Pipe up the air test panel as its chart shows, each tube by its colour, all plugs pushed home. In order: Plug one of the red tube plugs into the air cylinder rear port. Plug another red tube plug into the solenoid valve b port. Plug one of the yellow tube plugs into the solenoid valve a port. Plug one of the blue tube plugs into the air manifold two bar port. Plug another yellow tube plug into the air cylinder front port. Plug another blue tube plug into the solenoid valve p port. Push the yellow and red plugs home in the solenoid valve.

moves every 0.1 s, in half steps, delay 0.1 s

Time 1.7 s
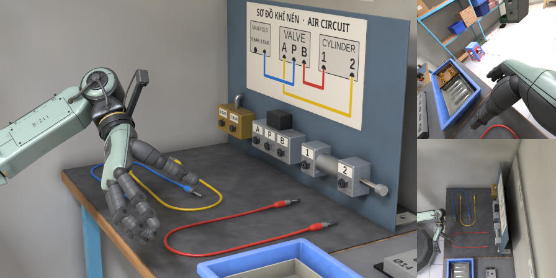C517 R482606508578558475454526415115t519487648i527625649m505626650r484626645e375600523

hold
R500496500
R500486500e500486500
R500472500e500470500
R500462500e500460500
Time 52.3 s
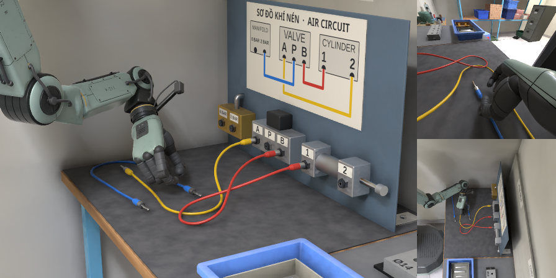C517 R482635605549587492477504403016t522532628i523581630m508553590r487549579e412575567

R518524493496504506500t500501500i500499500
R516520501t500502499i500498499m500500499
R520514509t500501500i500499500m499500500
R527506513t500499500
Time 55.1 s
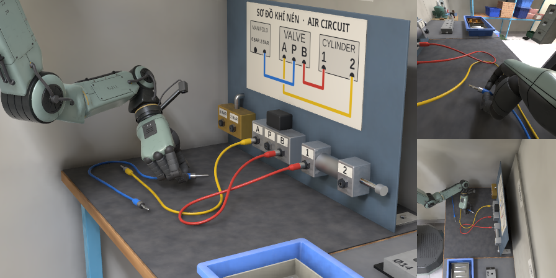C517 R484633612548588504493508401000t522542628i524568631m508554576r487551568e413574568

R511442565508472504500
R512444579508472506500
R512452587508472508500
R511464591509470510500
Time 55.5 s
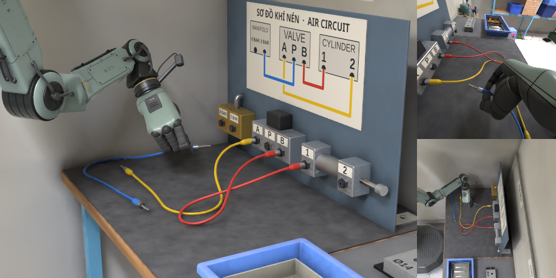C517 R486621628542589519514515402000t522542628i524568631m508554576r487551568e413574570

R515480595509468512500
R517496593509470514500
R526510575507474510500
R533518554506480506500
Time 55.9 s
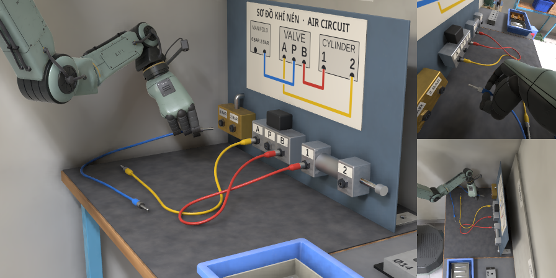C517 R489618649527590533534523409000t522542628i524568631m508554576r487551568e418568580

R536522534504486504500
R533520518502490502500
R520514507
hold
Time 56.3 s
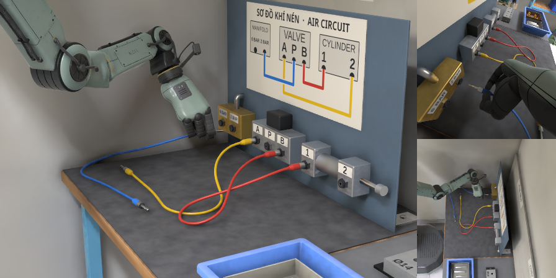C517 R496622656521591536542525413000t522542628i524568631m508554576r487551568e423563586

R500500498
hold
hold
hold
R512498505502498498500
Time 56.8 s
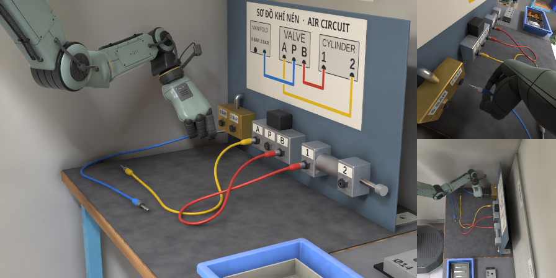C517 R496622656522590537542525413000t522542628i524568631m508554576r487551568e424563586

R520498507502496496500
R520498507
R516498507502498498500
R514498507
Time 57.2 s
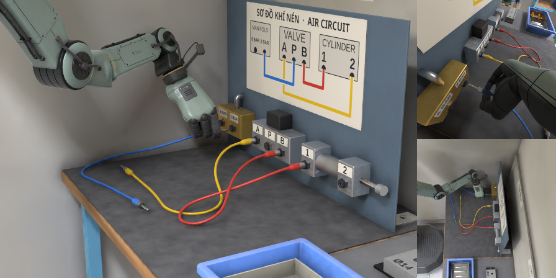C517 R500622657522590538544525414000t522542628i524568631m508554576r487551568e425562587

R512498505
R512498505
R512500505
R508500502
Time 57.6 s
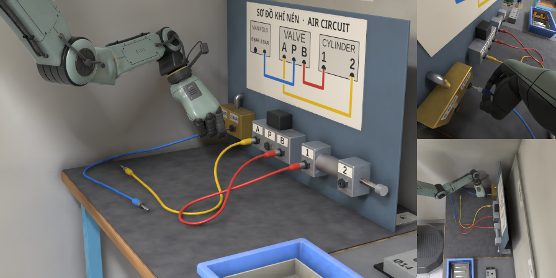C517 R502622659523589539545526415000t522542628i524568631m508554576r487551568e427560588

hold
hold
R508500504500504500500t503516492i503484490m500500501
R514498509500506502500t504523486i505477484
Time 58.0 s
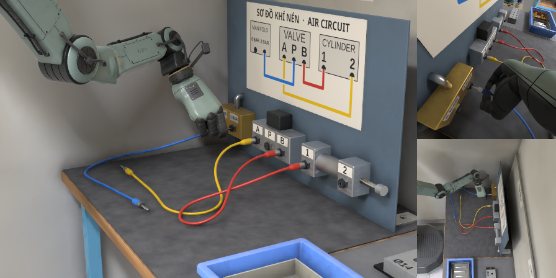C517 R503622659523589539545526414000t522542628i524568631m508554576r487551568e427560589

R517494511t505524486i504476483r500501500
R519494515t506524486i503475482m500500499
R517496513i505475482
R515492513t507524486
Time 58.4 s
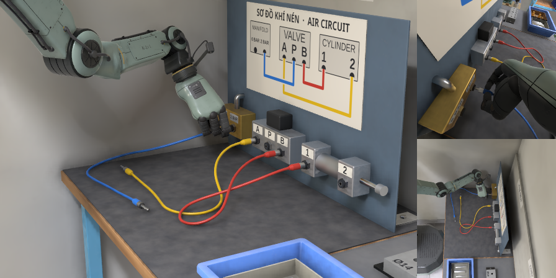C517 R505622660523590538542526413000t520543628i525569631m508554577r487552568e430556592

R517490517
R517490519
R519490515
R519490513
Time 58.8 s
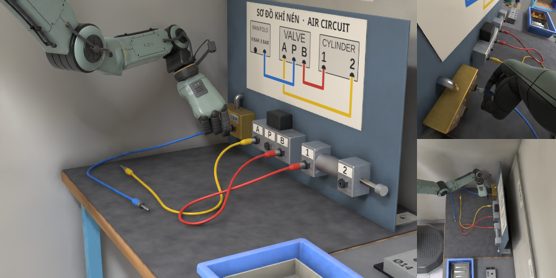C517 R506621661523590537542526413000t519544628i524569632m508554576r487552568e431555593

R519492511
R516494509
R511496511
R511496513
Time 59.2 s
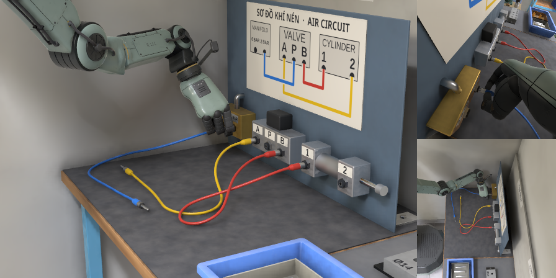C517 R508621662523590538542526413000t520544628i524569632m508554576r487552568e432554594

R513492515
R519490517
R523490515
R521490513
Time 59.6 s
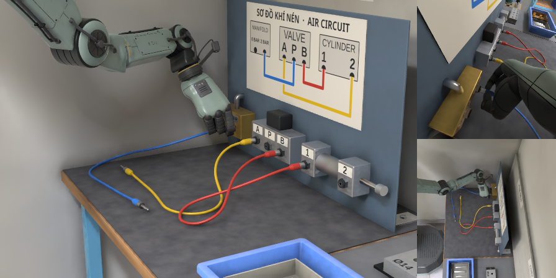C517 R509621662523590537542526413000t520544628i524569632m508554576r487552568e433552595

R519490511
R517492513
R514496509
R508498502
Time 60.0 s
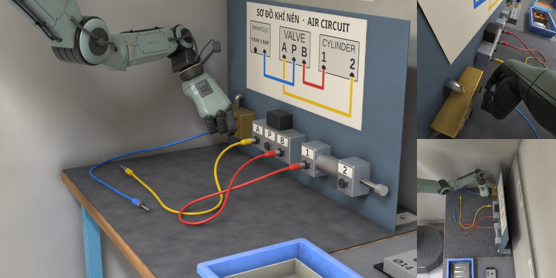C517 R509622663523590537542526413000t519544628i524569632m508554576r487552568e433551596

R504500500
R502502498
hold
hold
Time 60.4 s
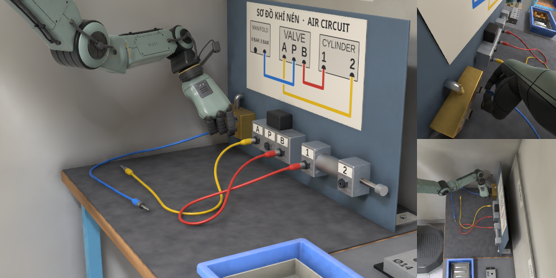C517 R509622662523589538542526413000t520543628i524569632m508554576r487552568e432553594

Rt504519489i504480487
Rt501507497i501493497
R504500498t500499500i499500500
Ri500501500
Rt500499500
Rt501499500i500502500
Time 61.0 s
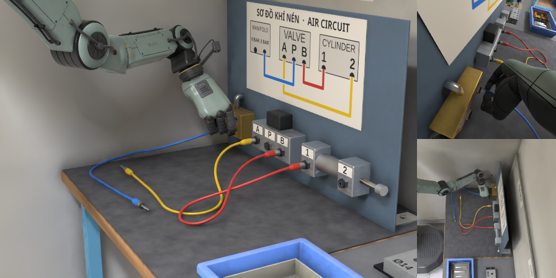C517 R509621662523589538542526413001t519542629i524569632m508554576r487552568e432553594

Rt501497500i499503500
Rt502493500i499507499m500499504r500499503
R500500500t502492501m500499507r500499506
Rt502496500m500500507r500499506
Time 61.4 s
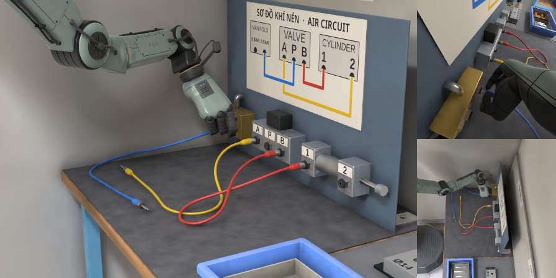C517 R509622662523589538542526413007t520538628i524573631m508554577r487551569e432553594

Rt501501500m500500507r500499506
Rm500499506r500498505
R498496500m499499505r500498505
R490480496
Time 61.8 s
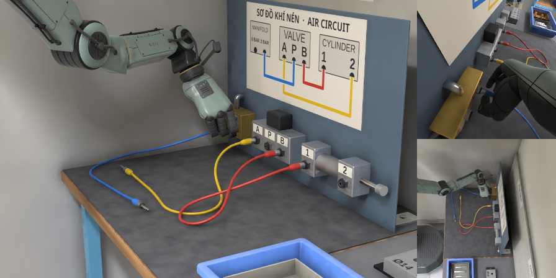C517 R509622662523589538542526413011t522535629i523577631m508553587r487549577e432553594

R479466489500496498500
R467470480498486498500m500500501
R459480474496476496500
R457490470496468494500
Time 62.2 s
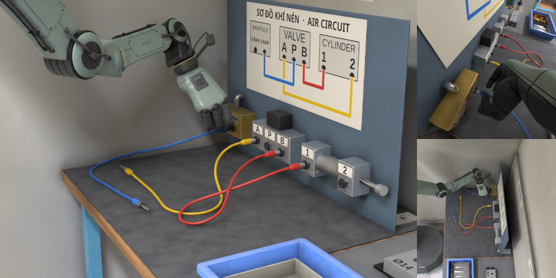C517 R505616660522589539547526415010t522536629i524577631m508552589r487548580e428559589

R458498468498464494500
R456502468498462494500
R456502468496462494500
R456502468496464494500
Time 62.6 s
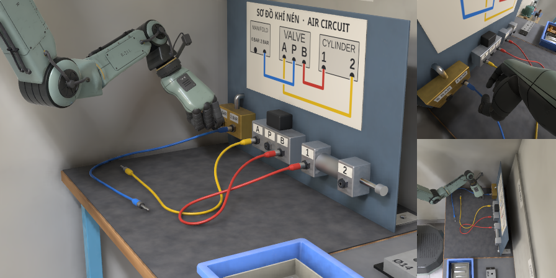C517 R495615653515589542568521430010t522536629i523577631m508552590r487548580e418570575

R455502470498464494500
R455502470500464494500
R458500468500464494500
R458500468500462494500
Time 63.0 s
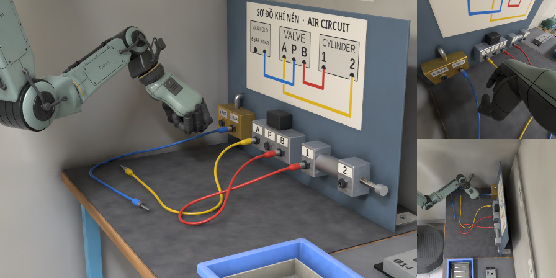C517 R485615646508590544586516452010t522536629i523577631m508552590r487548580e409577560

R457502470500462494500
R457502470500464494500
R457504470500464494500
R459508470502464494500
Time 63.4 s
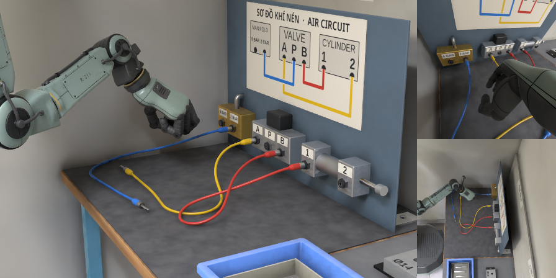C517 R475615639499590544597512478010t522536629i523577631m508552590r487548580e400581546

R461512472502464494500
R463516474502464494500
R465522476502464496500
R469530478504464496500
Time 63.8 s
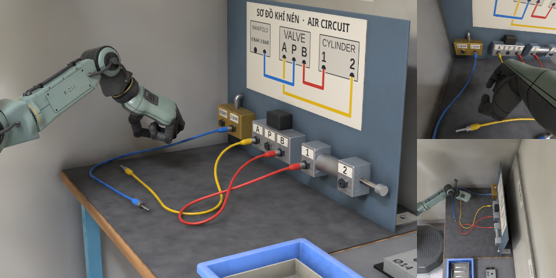C517 R466617633491589544600507506010t522536629i523577631m508552590r487548580e392582533

R471536479504464494500
R471540479504464494500
R475538481504466496500
R481532485502474498500
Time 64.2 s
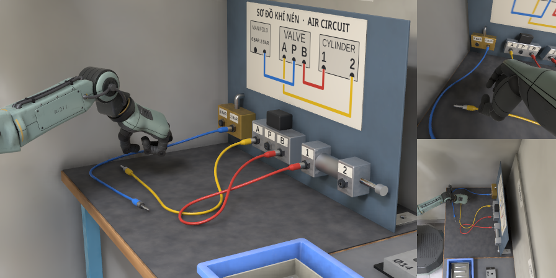C517 R459625628482589542594502534010t522536629i523577631m508552590r487548580e385581525

R486522491502482498500
R492512496502490498500
hold
hold
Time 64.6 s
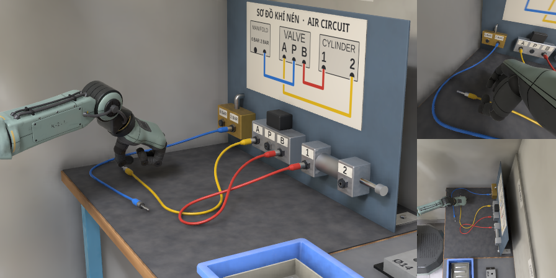C517 R455630626478588541588500548010t522536629i523577631m508552590r487548580e382580524

hold
R491510512500498500500
R483520523
R479528527
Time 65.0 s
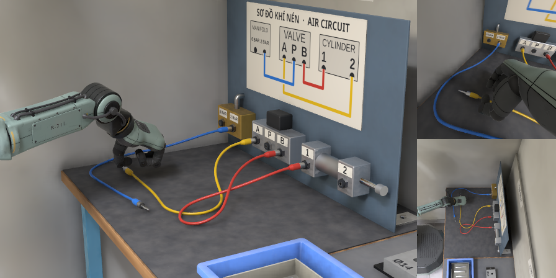C517 R454631628477588541587500549010t522536629i523577631m508552590r487548580e383580524

R479528527500498502500
R483526521
R489522515
R494520508
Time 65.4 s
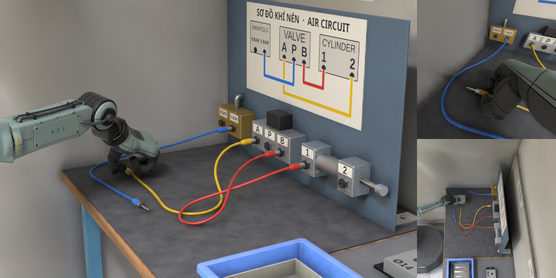C517 R450638633476588540587501549010t522536629i523577631m508552590r487548580e385581524

R498518504
R498512502
hold
hold
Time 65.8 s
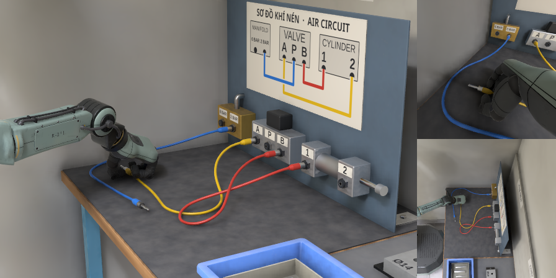C517 R449641634476588541587501549010t522536628i524577631m508552590r487548580e386581525

Rt500501500i500498500
Rt500504500i500495500
hold
Ri501495500
Rt500502500i501495500
Ri501495500
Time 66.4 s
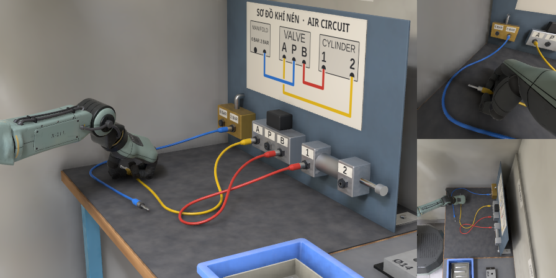C517 R449641634476588541587501549004t522539629i524573631m508552590r487548580e386581525

Rt500502500i500499500
Rt500500499i500498498
Rt501504498i501494497m500500497r500501497
Rt501508496i502491495m500500496r500500496
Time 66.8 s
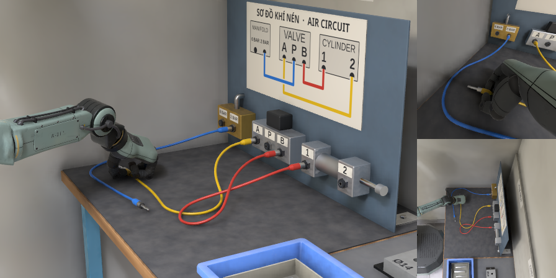C517 R449641634476588540587501549002t523540628i524570631m508552590r487548580e386581525

Rm500500496
Rt500507498i500494498m500500496r500500497
Rt500504499i500496499m500500496r500500497
Rm500500496r500500497
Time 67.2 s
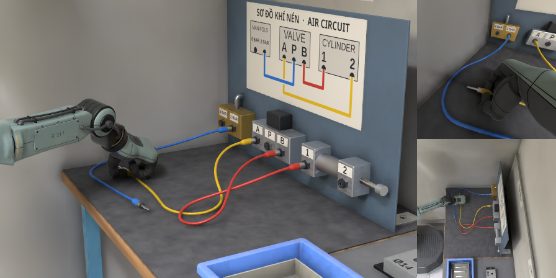C517 R449641634476588540587501549000t523541628i525568630m508552585r487548575e386581525

Rm500500496r500501497
R502498498m500500496r500501497
R513488487498508500500
R527476475498516502500m500501497r500501497
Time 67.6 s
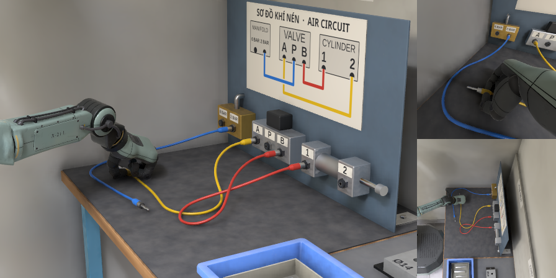C517 R449640634476588541587501549000t522541628i525568631m508552579r487549571e386581525

R536468466496520504500
R544464458494524504500m500501498r500501498
R551462450496528502500r500502499
R557464445496530502500t501506498i501494497
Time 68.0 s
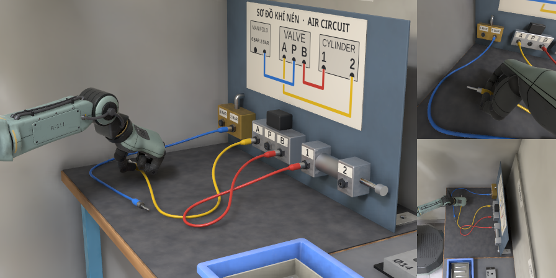C517 R457634626480589541593504536001t522541628i525568631m508553576r487550568e384581524

R561470439496532500500t501507497i501493496
R565474435496536498500t501508497i501492496
R570474431496536498500t501508496
R570474431496536498500t501509496i502491495
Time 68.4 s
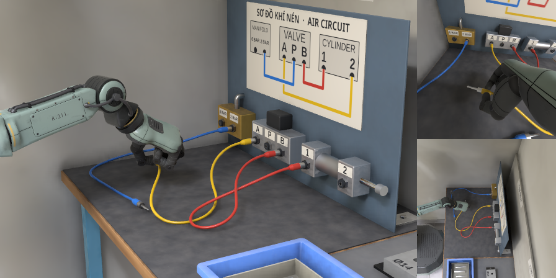C517 R471627613491590543599505511000t522541628i525568631m508554576r487552568e382580524

R570474431498536496500
R569474433498536494500t501510496i502490495
R570476431498536496500
R572478431498536496500
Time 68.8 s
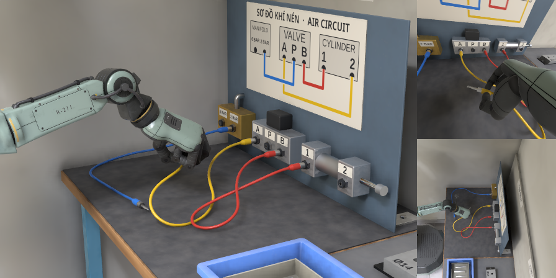C517 R486621598504590543599503484000t522541628i525567630m508554576r487552568e382581527

R572482431498536496500
R572486431498536496500
R572492431498536498500
R572496431496536498500
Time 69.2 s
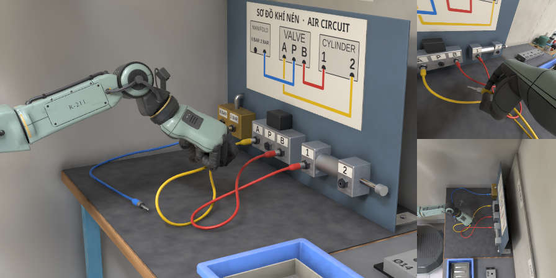C517 R503617583517590540591501459000t523541628i525567631m508554576r487552568e387581532

R572500429496536500500
R574502430498538500500
R574502432498538500500
R572500431496536500500
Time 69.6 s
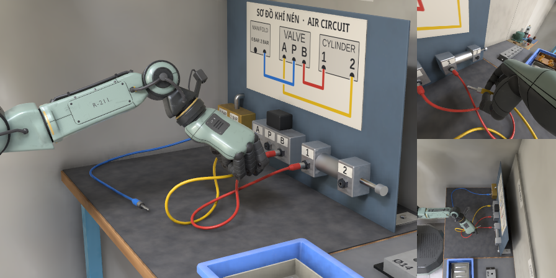C517 R519617567527590533576501435000t523541628i525567631m508554576r487552568e398582536

R572500431496536500500
R571502437498534500500
R568510461498532500500
R559518487498528500500
